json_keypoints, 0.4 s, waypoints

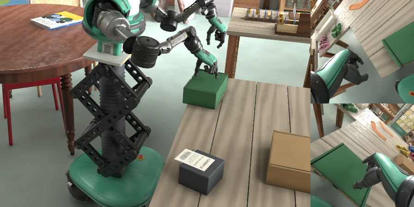R 440 -40 923, -5 10 -99, 99 13 -3, 53, tips 15 1 126, 15 95 127, 6 44 73, -10 40 65, -21 39 59. L 429 225 974, -21 1 -98, -98 0 21, 21, tips 15 -22 124, 15 -72 126, 6 -43 74, -10 -40 66, -21 -39 59. Base. Camera 669 -1776 1710, -23 85 -48, 96 27 3
{"right": {"points": [445.7, -51.1, 1041.8, 403.8, -44.3, 923.7, 476.5, -35.0, 921.3], "thumb": [15.3, 1.0, 126.1], "index": [15.2, 95.1, 126.7], "middle": [6.1, 43.7, 72.6], "ring": [-9.8, 40.3, 64.8], "little": [-21.2, 39.2, 58.7]}, "left": {"points": [454.4, 224.3, 1091.1, 409.2, 224.9, 978.1, 449.4, 224.9, 969.5], "thumb": [14.6, -21.5, 124.1], "index": [15.2, -72.0, 125.6], "middle": [6.2, -43.2, 74.3], "ring": [-9.6, -40.0, 66.3], "little": [-21.2, -39.3, 59.3]}, "base": [0.0, 0.0, 0.000]}

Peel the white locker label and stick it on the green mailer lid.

{"right": {"points": [456.9, -89.0, 1051.9, 414.0, -82.6, 933.9, 488.1, -73.6, 931.1], "thumb": [15.2, -0.8, 124.0], "index": [15.2, 97.0, 124.8], "middle": [6.0, 43.7, 74.6], "ring": [-9.6, 40.6, 65.8], "little": [-21.6, 39.4, 59.1]}, "left": {"points": [456.0, 224.5, 1091.5, 409.7, 225.2, 978.9, 449.9, 225.3, 969.9], "thumb": [14.7, -21.2, 124.1], "index": [14.3, -71.5, 125.6], "middle": [5.7, -43.5, 74.8], "ring": [-9.7, -40.6, 65.4], "little": [-21.1, -38.7, 57.9]}, "base": [0.0, 0.1, 0.000]}
